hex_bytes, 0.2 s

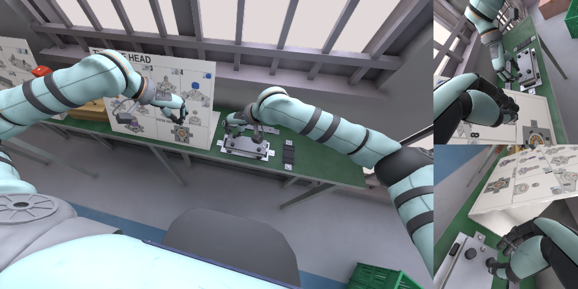R 43 481 317, 0 100 0, -85 0 53, 21, tips 13 23 105, 20 56 106, 6 56 105. L -128 380 297, 0 100 0, -96 0 -28, 0, tips 13 -35 105, 20 -42 105, 6 -42 106. Base. Head 14 52. Camera 1324, -3 87 49, 100 4 0

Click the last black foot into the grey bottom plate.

7E78947FE800800800BD3800800800800800800800800800800800800800800800FFF800800800800800800800800800800800800800800
